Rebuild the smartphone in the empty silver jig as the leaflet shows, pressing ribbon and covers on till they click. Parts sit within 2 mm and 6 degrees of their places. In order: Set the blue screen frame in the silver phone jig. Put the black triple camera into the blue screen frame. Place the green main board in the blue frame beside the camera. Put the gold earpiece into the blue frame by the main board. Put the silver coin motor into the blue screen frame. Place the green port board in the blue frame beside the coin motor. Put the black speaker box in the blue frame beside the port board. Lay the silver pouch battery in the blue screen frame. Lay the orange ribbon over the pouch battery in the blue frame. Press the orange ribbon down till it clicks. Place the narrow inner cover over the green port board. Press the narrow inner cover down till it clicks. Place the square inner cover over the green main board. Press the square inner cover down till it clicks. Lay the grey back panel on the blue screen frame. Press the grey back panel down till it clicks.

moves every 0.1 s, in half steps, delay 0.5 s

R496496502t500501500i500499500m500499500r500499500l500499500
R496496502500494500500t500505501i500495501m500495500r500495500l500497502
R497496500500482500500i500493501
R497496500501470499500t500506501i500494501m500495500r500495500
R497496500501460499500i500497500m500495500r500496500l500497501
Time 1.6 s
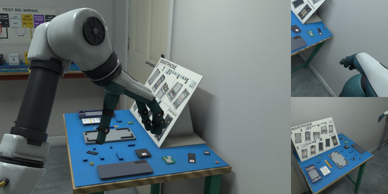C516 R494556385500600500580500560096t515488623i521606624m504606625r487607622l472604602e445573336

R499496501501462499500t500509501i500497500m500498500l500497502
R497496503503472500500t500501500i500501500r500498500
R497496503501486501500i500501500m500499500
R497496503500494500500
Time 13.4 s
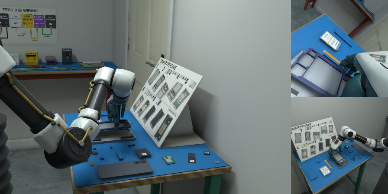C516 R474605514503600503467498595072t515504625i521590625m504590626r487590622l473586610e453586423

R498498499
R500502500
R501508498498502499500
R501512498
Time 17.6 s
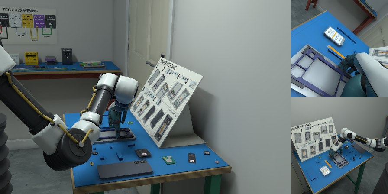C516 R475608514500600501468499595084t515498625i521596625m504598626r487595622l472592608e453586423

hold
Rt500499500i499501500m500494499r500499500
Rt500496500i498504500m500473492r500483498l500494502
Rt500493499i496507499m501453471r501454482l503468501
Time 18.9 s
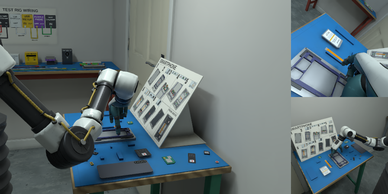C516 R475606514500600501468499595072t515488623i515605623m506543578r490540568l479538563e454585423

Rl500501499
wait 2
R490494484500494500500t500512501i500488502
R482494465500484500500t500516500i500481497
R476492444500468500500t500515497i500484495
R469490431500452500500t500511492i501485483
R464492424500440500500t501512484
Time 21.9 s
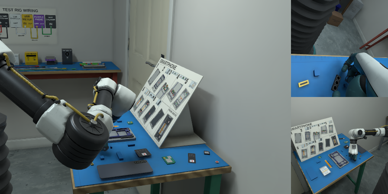C516 R459616477500600500406500535029t516516607i516577608m506543574r490540566l479539560e466567395

Rt501505500i501495500
R497498500
Ri501495500
Rt500503500i500495500
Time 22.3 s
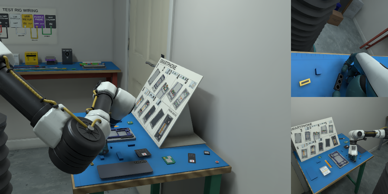C516 R459618477500600500406500535029t516516607i516577608m506543574r490540566l479539560e466569395

Ri500495500
Rt500499500i500499500
Rt500500499i500498499m500500499r500500499l500500499
Rt500503498i501496498m500500497r500500497l500500497
Rt500505498i501495498l501500497
Rm500500497r500500497
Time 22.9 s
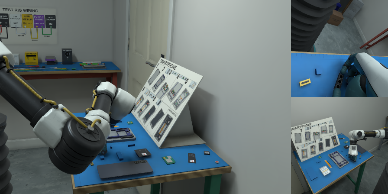C516 R459618477500600500406500535021t516521607i517570608m506543574r490540566l479539560e465569395

Rt500506498i501492497m500500497r500500497l501501498
Rm500500497r500500497l501501498
Rm500500497r500500497l500500498
Rm500500497r500500497l500500498
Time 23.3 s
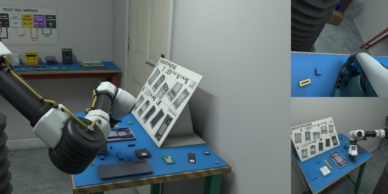C516 R459618477500600500406500535021t517521607i517571608m506544572r490540563l479539557e465569395

hold
R497494500m500500497r500501498l500501498
R497490500
R501476506500510500500
R504458514499526502500m500501498r499501499l500501499
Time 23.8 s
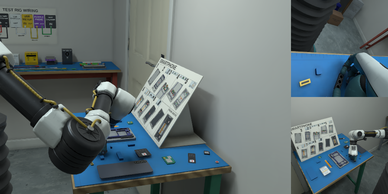C516 R459618477500600500406500535021t517521607i517570608m506544568r490540560l479540554e465569395

R513454526499542502500
R518464541499558502500
R522476549499570502500r500501499
R521486550497574503500
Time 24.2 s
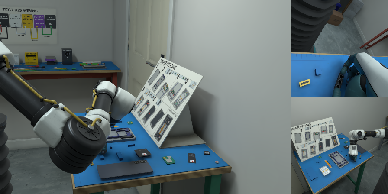C516 R459616478500600500407500536021t517521607i517570608m506544564r491541558l479541552e467566394

R520492548497574503500
R520494545499574502500
R520494545500574500500
R519496544500574503500
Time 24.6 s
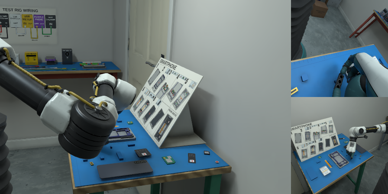C516 R462608484499600498425500566021t517521607i517570608m506545563r490541557l478542551e472557392

R518498541500574503500
R518498541502574501500
R518498541500574500500
R520500542499574502500
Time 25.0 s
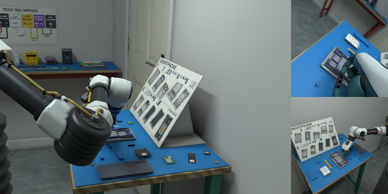C516 R467607494495600498471501596021t517521607i517570608m506545563r490542556l478542551e465569395

R519500544500574503500
R519502544502574501500
R520502548500572500500
R521504550500572500500
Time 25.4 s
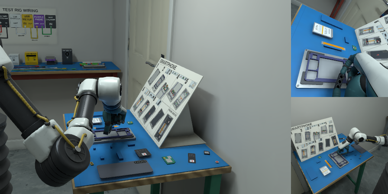C516 R472607503492600503526499597021t517521607i517570608m506545563r490542556l478542551e448589409

R518504548500562500500
R512508539500544500500
R508508525501526498500
R502508510500512497500
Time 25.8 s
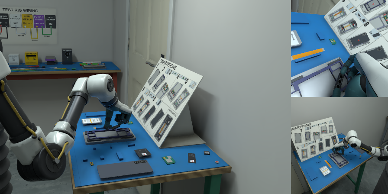C516 R477607513492599508573500569021t517521607i517570608m506545563r490542556l478542551e429598433

R499504502498504499500
hold
hold
R496498502
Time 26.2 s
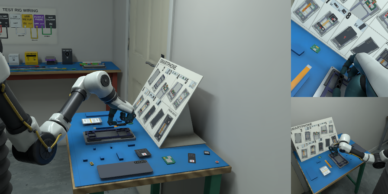C516 R481609522495599511594501535021t517521607i517570608m506545563r490542556l478542551e422596447

R496500502500500497500
R494504501
R496506499498500499500
R497506500
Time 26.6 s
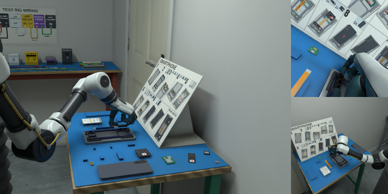C516 R482610523496599511595500532021t517521607i517570608m506545563r490542556l478542551e421596448

R497506500
R497506497
R495502496
R497498495
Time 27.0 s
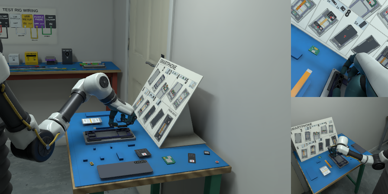C516 R481611523497599511595499532021t517521607i517570608m506545563r490542556l478542551e420596448

R498500496
R501500496498500499500
R498500496496500499500
hold
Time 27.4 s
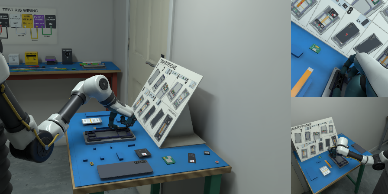C516 R481613523497599510595499532021t517521607i517570608m506545563r490542556l478542551e419596447

hold
hold
Rt499503499i501496499
Rt500499500i500499500
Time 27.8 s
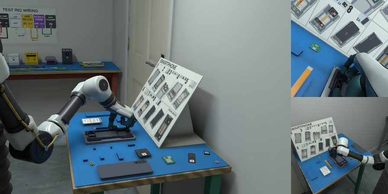C516 R481614523497600509595499532021t517521607i517570608m506545563r490542556l478542551e420596447

Rt500498500i500502500
Rt499495500i499504500
Rt499495500i499508499m500499503r500499502l500499501
Rm500499506r500497503l500498504
Ri500503500m500500506r500499506l500499503
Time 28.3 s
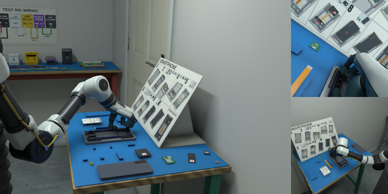C516 R481614522497600508595500532021t517521607i517571608m506545563r490542556l478542551e419596447

Rm500500506r500500504l501499506
R498494499m500500505r500499503l501499504
Rm500500504r500500502l501499504
R497492500r500500502
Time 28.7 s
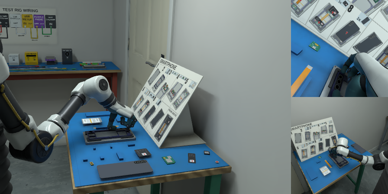C516 R481614522497600508595500532029t516516607i516577608m506544565r490541557l478541552e419596447

R496488499r500500502l500500501
R494486498m500500501r500500502
R493486496
R491486498
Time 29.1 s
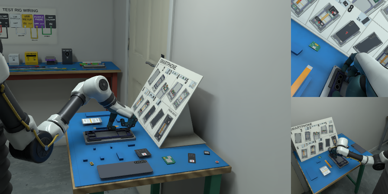C516 R481614522497600508595500532030t516516607i516578608m506544572r490540563l479539558e419596448

R491488498
hold
hold
R498496499
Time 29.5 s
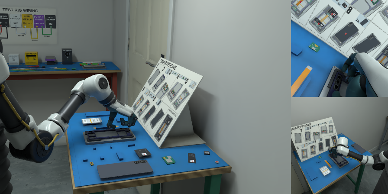C516 R481612522498600508595500532030t516516607i516578608m506544574r490540565l479539559e419596448

hold
hold
R510494482498500499500t500502500i500499500
R523494459498502499500t500504499i500496499m500500498r500501499l500500499
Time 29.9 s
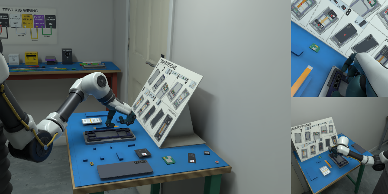C516 R480611522497600508595500532030t516516607i516578608m506544574r490540566l479539559e419596448

R543492432498502499500t500501500i500498500m500499500r500500501l501500500
R556492412496504499500t500504499i500496499m500500499r500500499l500500499
R568492401493504499500t501500500i500500501m500500501r500500501l500500501
R571494400491502498500i500501500
R574494403490500497500t500499500
R571496406488500496500
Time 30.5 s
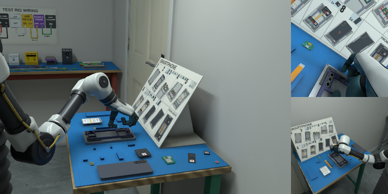C516 R485610514498600507595499531026t516518606i516575607m506544573r490540565l479539559e425597441

R571498410488498496500
R570500415488496496500
R562500427490496497500
R552498439494498498500
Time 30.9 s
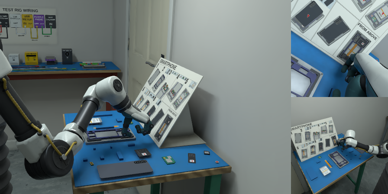C516 R501610492500600501596500530026t517519606i516576607m506543574r490540566l479539560e446591416

R543496450495500496500
R529496467497500497500
R513496485e540392499
R503496497499500502500e522440505
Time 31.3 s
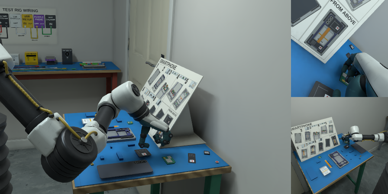C516 R516610474503600493595500532026t516519606i516576607m506544574r490540566l479539560e464569393

Re506482502
hold
hold
hold
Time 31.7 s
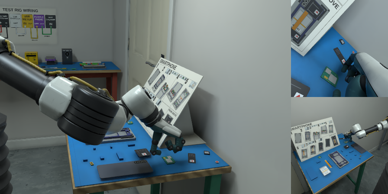C516 R523611466504599490595499532026t516519606i516576607m506544574r490540566l479539560e475542386

R505498504501500498500e474574494
R506502512
R500508518500500500500
R502518517
R501528514
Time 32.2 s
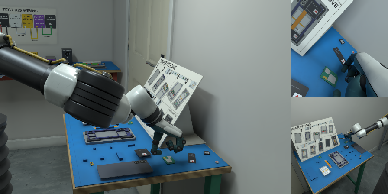C516 R523611466503599490595500532026t516519606i516576607m506544574r490540566l479539560e476539387

R500526510
R499516504
R497506500
hold
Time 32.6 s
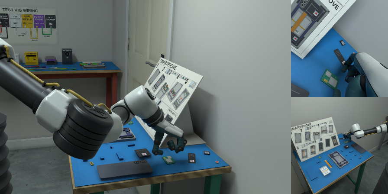C516 R525612468503599491595500532026t516519606i516576607m506544574r490540566l479539560e468563390

R498498499
hold
hold
hold
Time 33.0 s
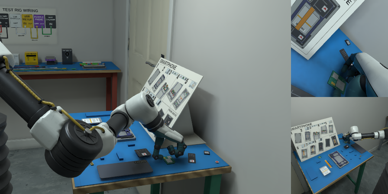C516 R525617470503599490595500532026t516519606i516576607m506544574r490540566l479539560e464570393

Rt501504500i501495500
R497498500
Ri500495500
Rt500502500i500495500
Ri500495500
Rt500503500i500495500
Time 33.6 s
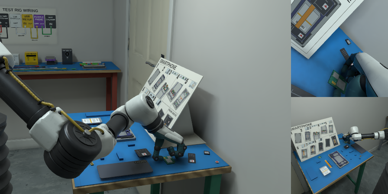C516 R525618470504599490595500532026t516519606i516576607m506544574r490540566l479539560e464570393

Rt500502500i500498500
Rt500501499i500498499r500500499l500500499
Rt500503498i501496498m500500497r500500497l501500497
Rt500505498i501494497
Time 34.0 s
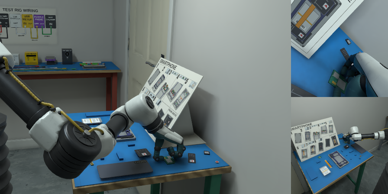C516 R525618470504599490595500532018t517523606i517568607m506544574r490540566l479539560e463570393

Rm500500497r500500497l501501497
Rt500506498i501492497m500500497r500500497l501500497
Rm500500497r500500497l500500498
Rm500500497r500500497l500500498
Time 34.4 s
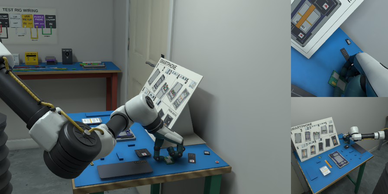C516 R525618470504599490595500532017t517524606i517568608m506544573r490540565l479539559e463570393

hold
R499494502m500500497r500501497l500501498
R499488502
R493468505m500500497l500501498
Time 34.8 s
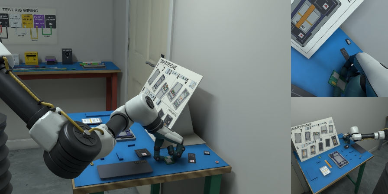C516 R525618470504599490595500532017t517524607i517568608m506544569r490540561l479539555e463570393

R483440515m500501497r499501499
R465430533502500501500
R438440560504500501500
R420462579506500502500r500501499l500501499
R415480588506500502500
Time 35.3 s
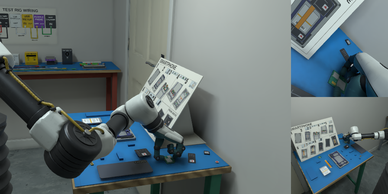C516 R525616470504599490595500532017t517524607i517568608m506544565r490541558l479540553e465568393

R415492588504500501500
R412498589506500502500
R411502590506500502500
R414510587504500501500
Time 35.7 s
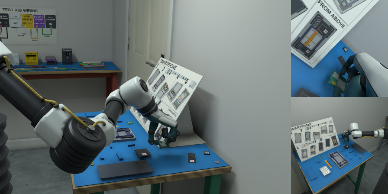C516 R515604480503600493595499532017t517524607i517568608m506545563r490542557l478541552e460578404

R422520576504498501500
R447528549
R471528526
R489518507
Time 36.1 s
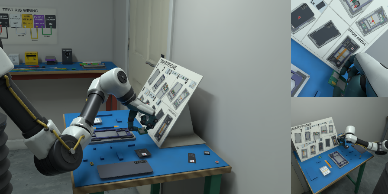C516 R497603499501600498595499532017t517524607i517568608m506545563r490542556l478542551e438594433

R496510502
R497502500
hold
hold
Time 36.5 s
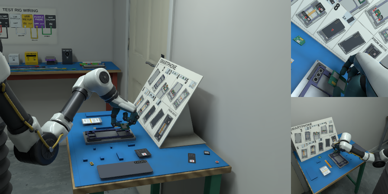C516 R483608513501600500595499532017t517524607i517568608m506545563r490542556l478542551e422597445

R497502500503500500500
R497508500
R497508500502502501500
R497506500
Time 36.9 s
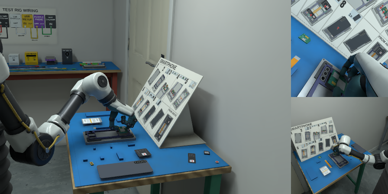C516 R483610514501600500595499532017t517524607i517568608m506545563r490542556l478542551e421597444

R496504499
R493502496
R495500496
R501498496
R501498496498500499500
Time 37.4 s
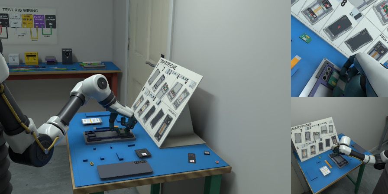C516 R483612514500600501595499532017t517524607i517568608m506545563r490542556l478542551e421597444

R498496496
R497498497498500499500
hold
hold
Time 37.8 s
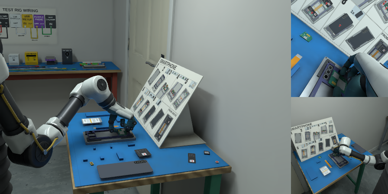C516 R482614514500600501595500532017t517524607i517568608m506545563r490542556l478542551e420598443

hold
Rt500503499i501496499
Rt499500500i500499500
Rt500498500i500502500
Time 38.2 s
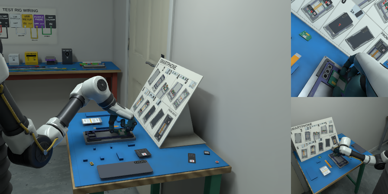C516 R482614513501600500595499532017t517524607i517568608m506545563r490542556l478542551e420598443

Rt499495501i499505500
Rt499494500i499508500m500499503r500499502l500499501
Rt499497499i499505499m500500506r500497503l501497503
Rt500499499m500500506r500499506l500499504
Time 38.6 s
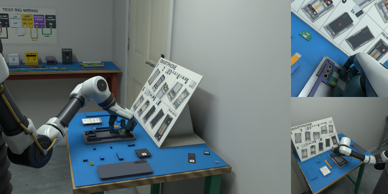C516 R482614513501600500595499532017t517524607i517568608m506545563r490542556l478542551e420598443

Rm500500506r500499504l500499503
R497494500m500499505r500500503l500501504
Rm500499504r500500502
R497492497r500500502
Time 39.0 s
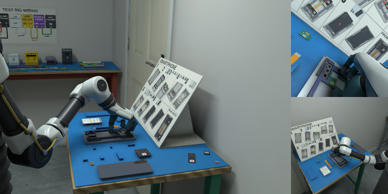C516 R483614513501600500595499532025t516519607i516574608m506544565r490541557l478541551e420598443

R496488499r500500502l500500501
R494486498r500500502
R491484498r500500502
R493486496l501499501
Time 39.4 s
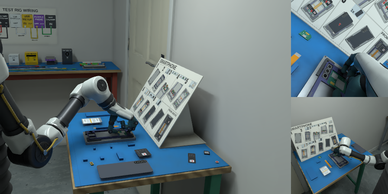C516 R482614513501600500595499532025t516519607i516575607m506543572r490540562l478540556e420598443

R494490498
R496492499
R496494499l500500501
hold
